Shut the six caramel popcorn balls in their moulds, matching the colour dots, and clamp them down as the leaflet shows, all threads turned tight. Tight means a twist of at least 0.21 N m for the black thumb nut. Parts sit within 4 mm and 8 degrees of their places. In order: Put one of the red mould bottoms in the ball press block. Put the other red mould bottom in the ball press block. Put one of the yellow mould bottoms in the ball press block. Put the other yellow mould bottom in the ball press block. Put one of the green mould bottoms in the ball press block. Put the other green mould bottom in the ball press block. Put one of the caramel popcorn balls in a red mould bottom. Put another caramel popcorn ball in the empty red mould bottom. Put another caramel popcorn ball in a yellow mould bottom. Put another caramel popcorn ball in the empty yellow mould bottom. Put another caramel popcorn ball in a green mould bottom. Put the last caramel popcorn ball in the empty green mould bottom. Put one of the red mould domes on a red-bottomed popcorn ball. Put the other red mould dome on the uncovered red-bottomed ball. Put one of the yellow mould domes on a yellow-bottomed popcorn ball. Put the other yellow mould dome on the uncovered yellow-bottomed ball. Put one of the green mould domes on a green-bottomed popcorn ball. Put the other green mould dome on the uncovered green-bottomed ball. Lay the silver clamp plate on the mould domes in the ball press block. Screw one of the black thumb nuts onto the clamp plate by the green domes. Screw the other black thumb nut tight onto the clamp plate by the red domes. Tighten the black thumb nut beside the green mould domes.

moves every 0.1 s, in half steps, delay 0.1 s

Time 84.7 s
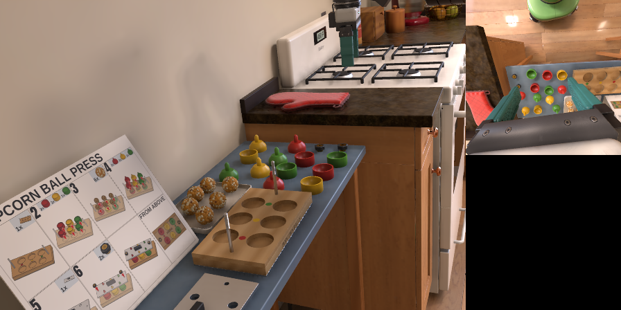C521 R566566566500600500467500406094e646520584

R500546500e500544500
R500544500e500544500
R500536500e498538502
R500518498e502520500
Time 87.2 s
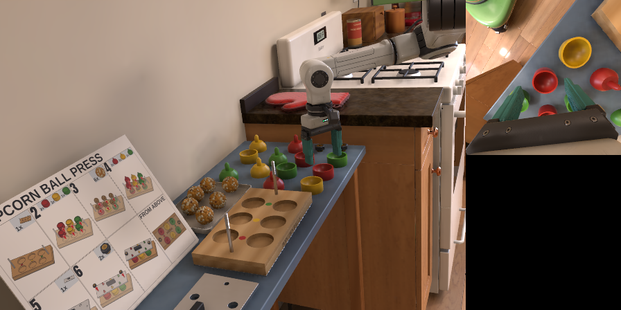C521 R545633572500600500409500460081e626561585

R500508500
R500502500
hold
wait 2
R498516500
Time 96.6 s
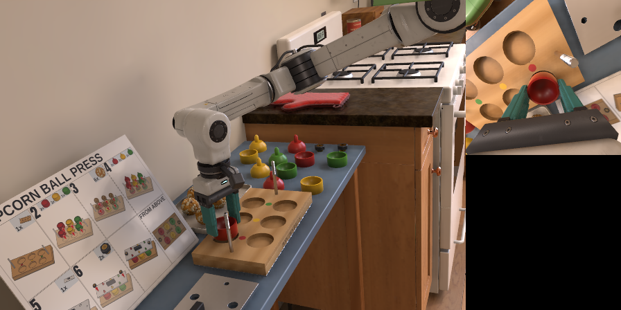C521 R477633494500600500427500431058e535564553

R500516500
R500514500
hold
hold
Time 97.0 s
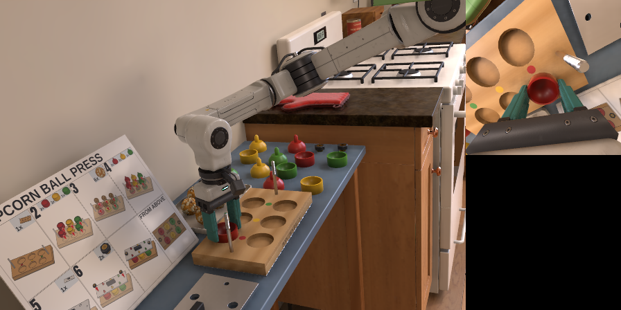C521 R476636494500600500427500431058e535565552

R500502500500502500511
hold
R500502500500500500500
hold
hold
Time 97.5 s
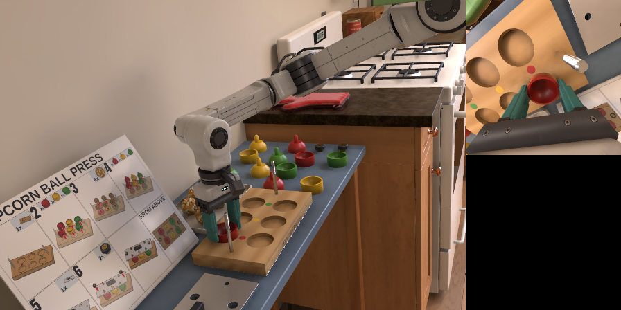C521 R476636494500600500427500432058e535565552

hold
R502492500
R502468500
R502440502500500500512
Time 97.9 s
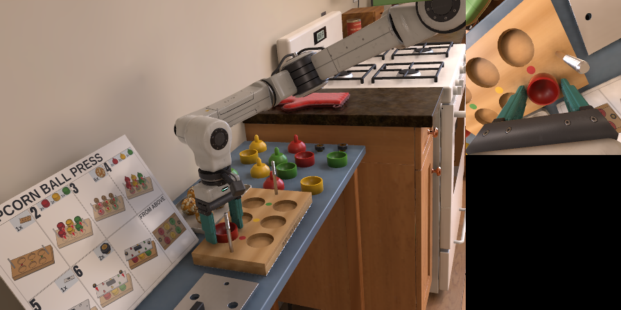C521 R477636494500600500427500432069e535565552

R505416509
R511402520e503460529
R522406538
R531420556
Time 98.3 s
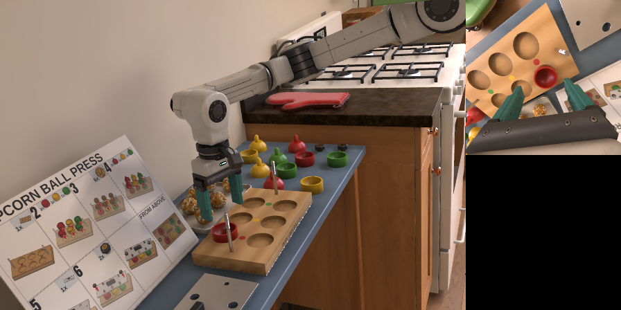C521 R478619497499600500427500432081e535558557

R540442577
R548468589
R552492594e577500565
R551506595e583508560
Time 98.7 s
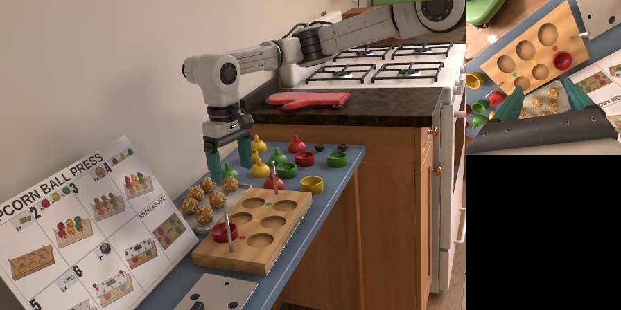C521 R486607512499600500427500432081e545552570

R553512598e586508555
R553514596e589506549
R552516594e588502543
R551518595e589502537
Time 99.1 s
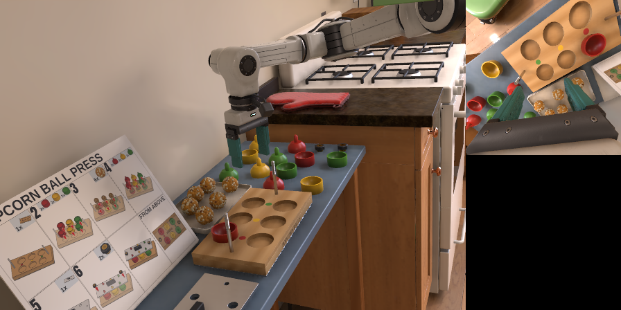C521 R498609532499600500427499432081e564553582

R553518596e590502531
R553516596e589502525
R551516595e586498520
R551518595e583498515
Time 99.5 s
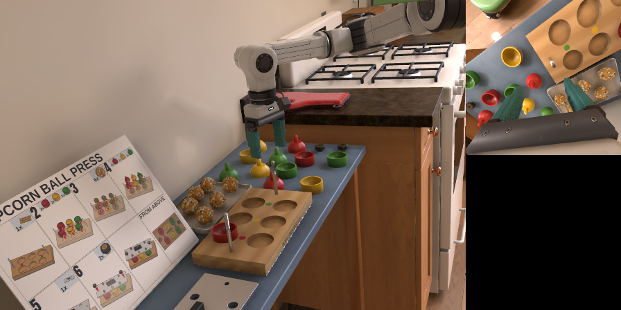C521 R509613552499600500427499432081e584554588

R551516595e579496511
R553516596e574498506
R552522594e568498503
R550530591e561506498
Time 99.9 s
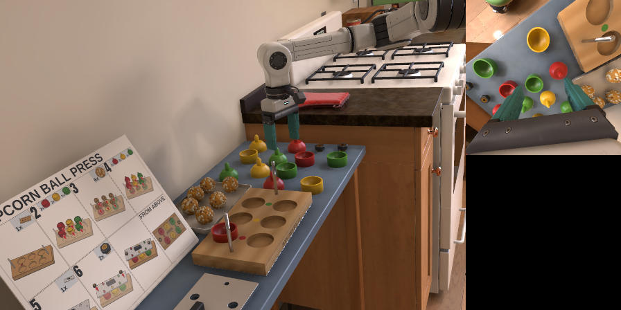C521 R520616573500600500427500432081e601553591

R548542589
R545552582
R537558569
R530558553
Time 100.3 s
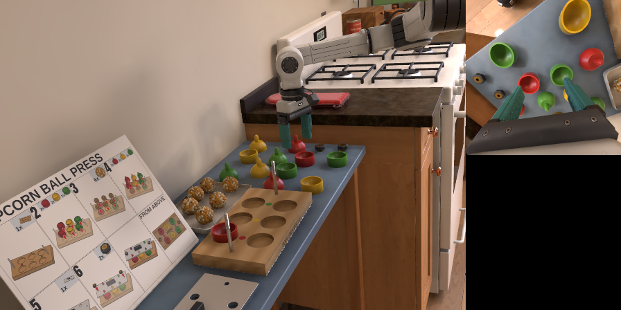C521 R531625592500600499427499432081e613556590

R517542531
R508522515
hold
R502502502
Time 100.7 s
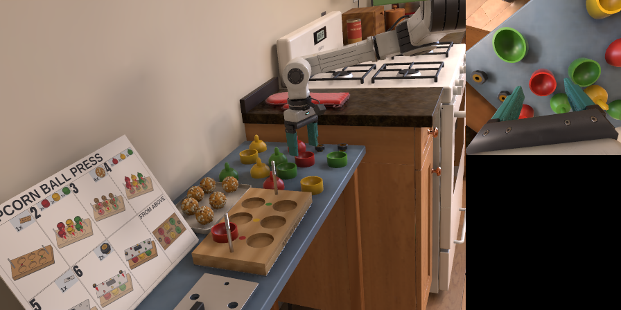C521 R535634599500600500427499432081e615559588

hold
hold
hold
R498518500
R498534500500498498460
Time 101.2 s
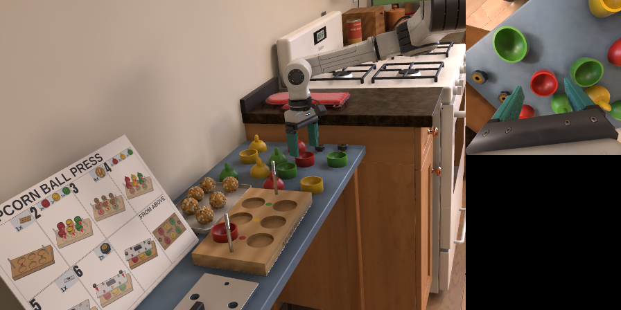C521 R535635600500600500427500432081e616559588

R498534500500498498460
R500522500502500500460e497518493
R500512498
R500504500500500500500
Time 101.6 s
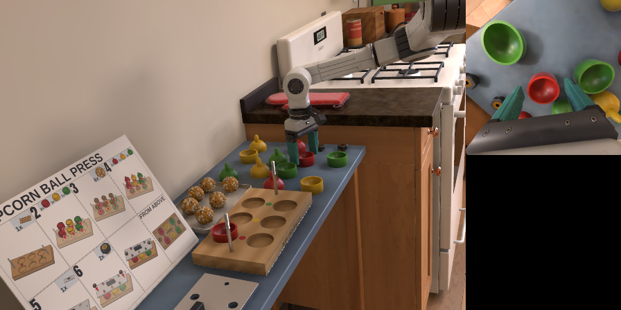C521 R535642600500600500427501431079e614562587

R500500500500500500460
R500498500500500500460
R502498500500500500490
R500498500500500500490
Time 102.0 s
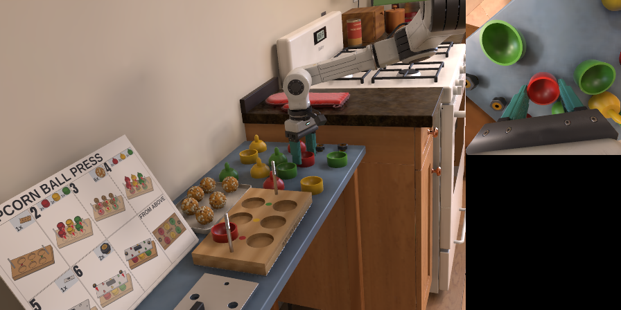C521 R535642600500600501427501431058e614563587

R500500500500500500490
hold
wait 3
R501470496
R500442488
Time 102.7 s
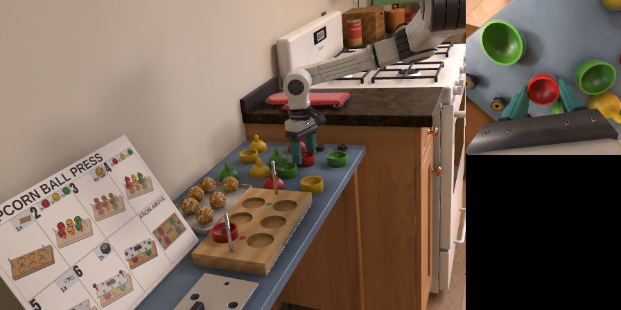C521 R535641600500600500427501431058e614563587

R500434462500492500500
R499446429498484500500
R501466405500478500500e504496501
R501486395500478500500
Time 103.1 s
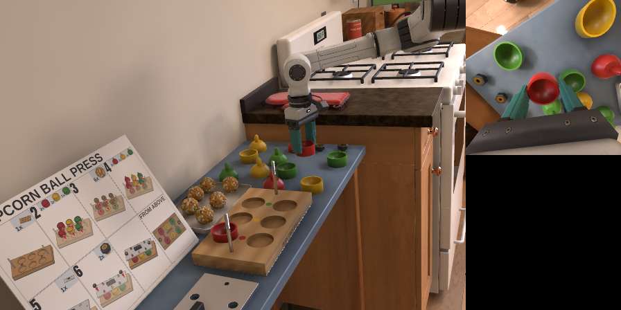C521 R535629589500600501433500426058e616557589

R500496391498478500500
R498498390498478500500
R496498390498478500500e466514498
R494496390500478500500e456518497
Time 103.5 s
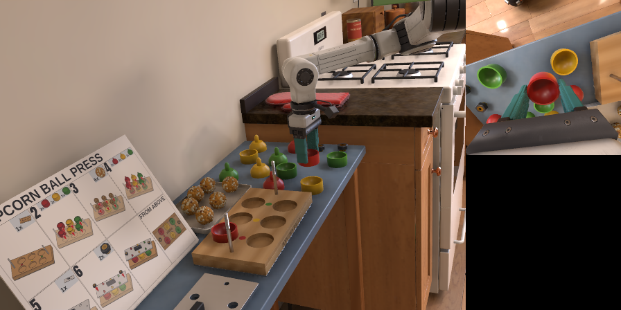C521 R534628566500600501446500416058e614558589

R487496391500478500500e440518494
R481496392500478498500e424520492
R473498394498478500500
R466498395498478500500
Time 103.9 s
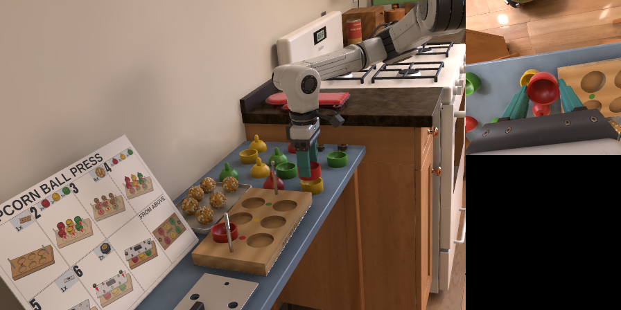C521 R531627542500600501461501408058e602562588

R460496398500478500500e397518475
R454496399500478500500e392520466
R447496402498478500500e391516458
R442496407500478502500e392510452
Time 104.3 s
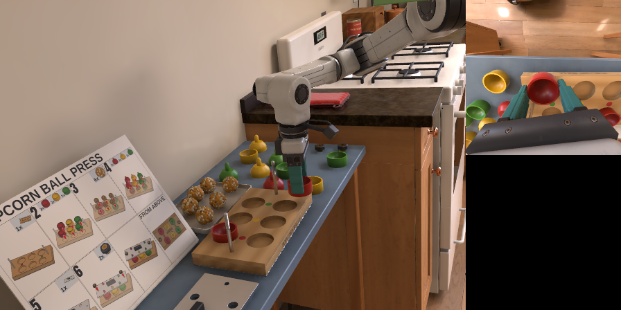C521 R522627521501600500476501403058e580565583

R440496409500478502500e395506446
R436496410500478502500e400504439
R435498412498478500500e405500434
R437504415500480500500e414498431
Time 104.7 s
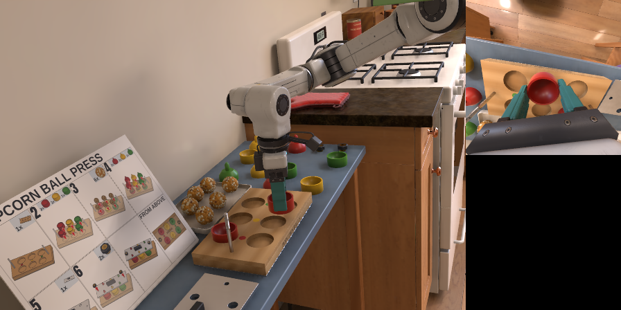C521 R508626501500600500493500400058e557567572

R442512422500482502500e428500434
R452518435500484502500e447502443
R470518461
R488514484
